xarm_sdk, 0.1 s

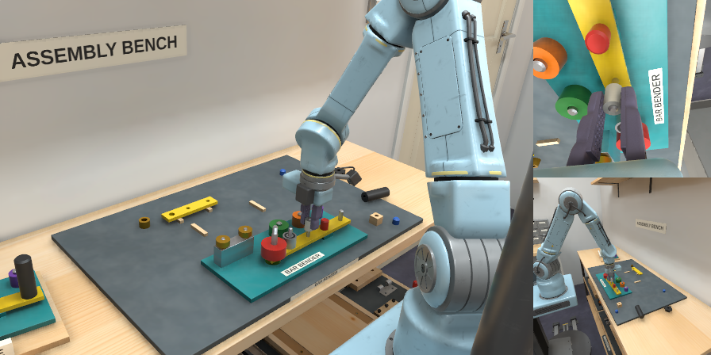R 413 -90 78, 0 0 -100, -100 1 0, 16. Base. Camera -161 614 622, 64 -63 -44, -68 -73 5
arm.set_servo_cartesian([413.2, -90.3, 77.5, 179.9, 0.0, -90.8])
arm.set_gripper_position(189)
base.move(0.0, 0.0, 0.0)

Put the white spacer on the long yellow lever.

arm.set_servo_cartesian([413.6, -90.4, 62.4, 180.0, -0.1, -90.8])
arm.set_gripper_position(89)
base.move(0.0, 0.2, 0.0)
